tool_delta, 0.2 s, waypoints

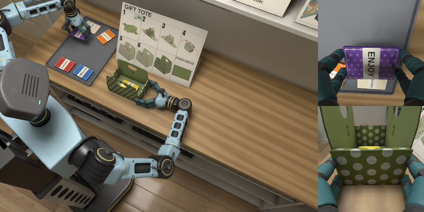R -61 1097 582, -88 17 44, 45 0 89, 103, tips 18 -58 131, 19 61 131, -19 60 132, -19 -58 132. L -407 1053 914, 0 100 0, -91 0 41, 84, tips 18 51 132, 19 -50 132, -19 -50 132, -19 50 132. Base. Camera 1929, 1 91 42, 100 -1 0

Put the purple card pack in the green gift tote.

R499500501500500500485t500533502i501454501m501460501r501537501 L541450476500500500485t500493501i500514500m500514500r500484500
